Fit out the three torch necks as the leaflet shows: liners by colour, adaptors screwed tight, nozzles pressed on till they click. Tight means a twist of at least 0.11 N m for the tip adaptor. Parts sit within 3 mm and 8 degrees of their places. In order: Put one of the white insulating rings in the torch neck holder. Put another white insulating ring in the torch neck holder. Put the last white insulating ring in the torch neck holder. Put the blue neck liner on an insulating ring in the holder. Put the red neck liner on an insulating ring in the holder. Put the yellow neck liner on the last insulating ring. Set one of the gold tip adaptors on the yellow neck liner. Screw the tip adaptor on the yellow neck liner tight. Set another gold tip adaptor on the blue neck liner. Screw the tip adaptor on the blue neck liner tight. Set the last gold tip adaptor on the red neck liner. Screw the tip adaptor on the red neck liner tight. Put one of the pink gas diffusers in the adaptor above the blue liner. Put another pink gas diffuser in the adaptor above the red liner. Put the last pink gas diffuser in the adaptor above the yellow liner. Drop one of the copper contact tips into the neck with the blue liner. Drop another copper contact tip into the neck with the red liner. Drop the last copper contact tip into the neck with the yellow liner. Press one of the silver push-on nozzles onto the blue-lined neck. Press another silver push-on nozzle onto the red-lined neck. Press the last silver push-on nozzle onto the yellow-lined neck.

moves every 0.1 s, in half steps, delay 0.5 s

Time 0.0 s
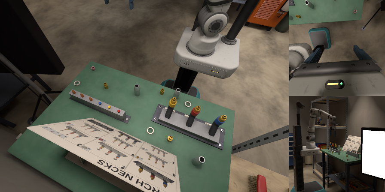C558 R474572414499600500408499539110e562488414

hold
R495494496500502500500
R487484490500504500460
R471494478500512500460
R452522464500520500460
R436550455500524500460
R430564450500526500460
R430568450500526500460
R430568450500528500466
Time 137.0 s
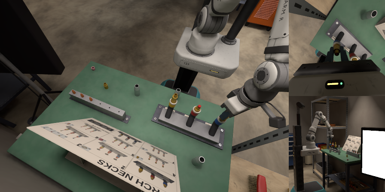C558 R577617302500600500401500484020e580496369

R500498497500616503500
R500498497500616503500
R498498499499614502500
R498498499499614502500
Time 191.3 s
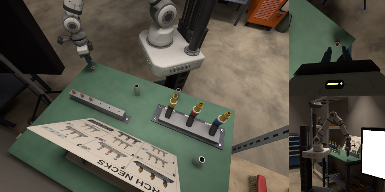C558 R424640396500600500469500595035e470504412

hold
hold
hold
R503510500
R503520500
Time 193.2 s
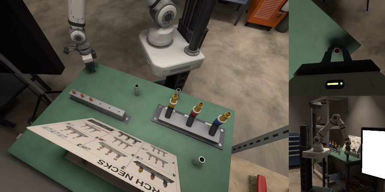C558 R424651396500600500467500594024e463511409

hold
R503480500
R507460498500498500500
R520434487500494500500
R537418477500490500500
R555412466500484500500
R568420459500480500500
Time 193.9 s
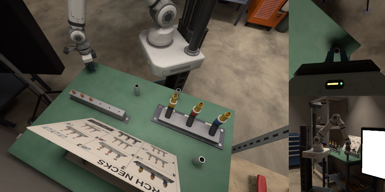C558 R424651396500600500467500594019e464510410

R579436451498476499500
R588450446500472497500
R595462443501472498500
R597470440500472500500
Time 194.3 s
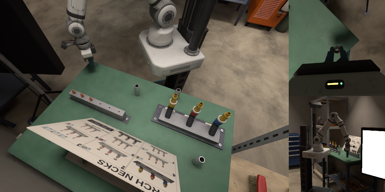C558 R429637392500600500462500592019e478500411

R597474440498470499500
R597474440500470497500
R597474440500470497500
R599474441498472499500
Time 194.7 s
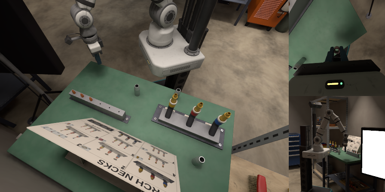C558 R446625382500600500446499584019e495492412

R599474441498472499500
R599472441500470497500
R598474439500470497500
R598474439500470497500
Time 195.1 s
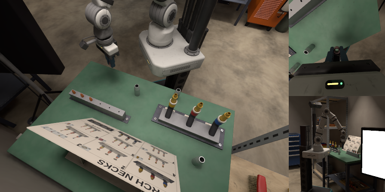C558 R465619370499600501430499571019e507489412

R600474440498472499500
R598474439498472499500
R599474441500470497500
R598474439501470498500
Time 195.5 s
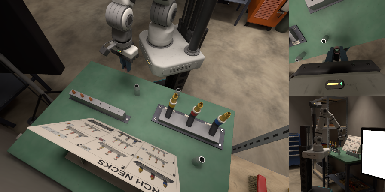C558 R485614358499600500417499555019e516488414

R598476439501470498500
R600478440498472499500
R600484440498472499500
R601492438500470497500
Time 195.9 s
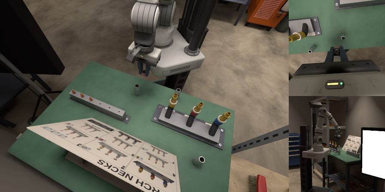C558 R505608346499600500407499537019e521488412

R601500438501470498500
R601502438500470497500
R601502438498470499500
R601502438498470499500
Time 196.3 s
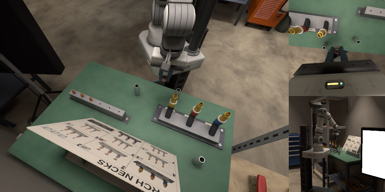C558 R525603334499600500401499517019e525489406

R601504438500470500500
R600504440501470498500
R595506443500472497500
R587510447498474499500
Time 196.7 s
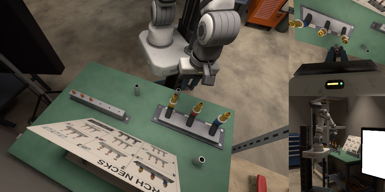C558 R545602321500600500400500496019e532493395

R563516462498480499500
R538520476500488500500
R516514489
hold
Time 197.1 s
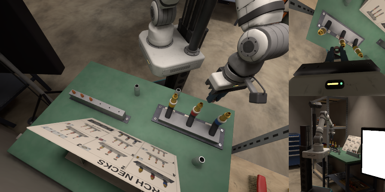C558 R565602309499600501403500475019e541500383

R500500500498500499500
hold
hold
hold
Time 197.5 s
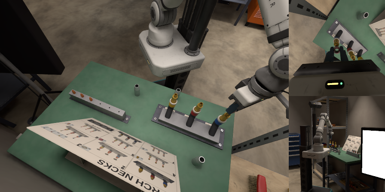C558 R577606301499600500407500463019e547505377

hold
R499502502
R497506500
R496508502
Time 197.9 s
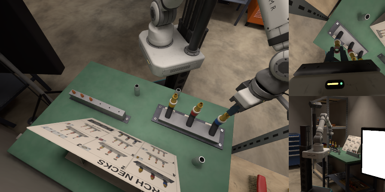C558 R577606301500600500407500463019e547505377

R496510502
R499510502
R499510502
R500510500
R499510502
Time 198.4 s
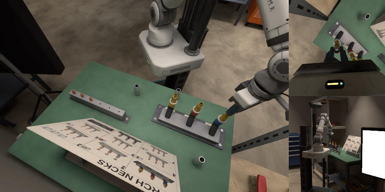C558 R576607301500600500407500463019e547505377

R500510500
R500510500
R500510500
R500510500
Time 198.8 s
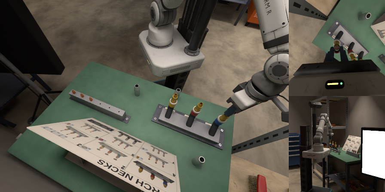C558 R576609302500600500407500463019e547506376

R500508500
hold
hold
hold
